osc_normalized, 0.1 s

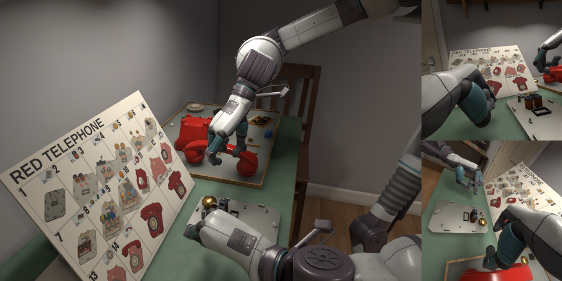R 642 -130 93, 2 -3 -100, 92 39 1, 26, tips 24 26 134, 25 90 136, 9 55 93. L 772 83 55, 14 -71 -69, -70 42 -57, 0, tips 30 -53 101, 26 -59 153, 8 -54 93. Base. Camera 924 523 503, -31 -84 -44, -94 34 1

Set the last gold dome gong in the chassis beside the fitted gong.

[-0.065, -0.105, 0.028, 0.008, 0.006, 0.199, 0.56, 0.000, 0.000, 0.000, 0.000, 0.000, 0.000, 0.000, 0.000, 0.000, 0.000, 0.000, 0.000, 0.000, 0.000, 0.000, 1.00, 0.000, 0.000, 0.000, 0.000, 0.000, 0.000, 0.000, 0.000, 0.000, 0.000, 0.000, 0.000]
